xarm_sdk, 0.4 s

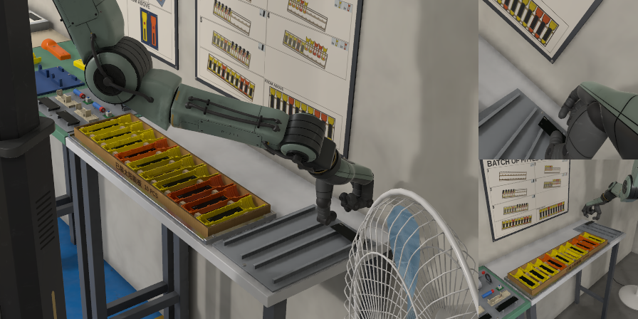R 290 -530 49, 5 -7 -100, 89 -45 8, 16, tips 22 32 129, 23 81 131, 8 52 89, -13 48 79. Base. Camera -1048 -806 870, 83 31 -46, 36 -93 2
arm.set_servo_cartesian([289.6, -530.5, 49.1, 175.7, 2.6, 63.2])
arm.set_gripper_position(116)
arm.move_thumb(22.2, 31.6, 128.7)
arm.move_index(22.9, 80.6, 130.8)
arm.move_middle(8.2, 52.3, 89.3)
arm.move_ring(-13.3, 48.1, 79.5)
base.move(0.0, 0.0, 0.0)

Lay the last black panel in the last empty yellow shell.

arm.set_servo_cartesian([283.4, -563.0, 34.9, 175.0, 2.0, 55.3])
arm.set_gripper_position(118)
arm.move_thumb(22.2, 31.8, 128.7)
arm.move_index(23.0, 79.8, 130.7)
arm.move_middle(8.2, 52.3, 88.9)
arm.move_ring(-13.2, 48.1, 79.6)
base.move(-0.1, 0.0, 0.0)
